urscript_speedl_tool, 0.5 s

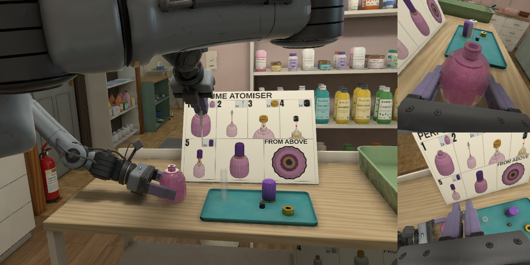R 1 158 901, 18 70 69, 97 0 -25, 11. L -82 386 914, 94 31 -11, -12 0 -99, 75. Base. Camera 420, -1 24 97, 100 4 0

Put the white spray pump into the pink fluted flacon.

speedl(in_tool([-0.069, -0.154, 0.051, 0.27, 0.00, -0.27]), a=5) # right
rq_move(255) # right
speedl(in_tool([0.000, 0.000, 0.000, 0.00, 0.00, 0.00]), a=5) # left
rq_move(79) # left
set_base([0.000, 0.000, 0.000])
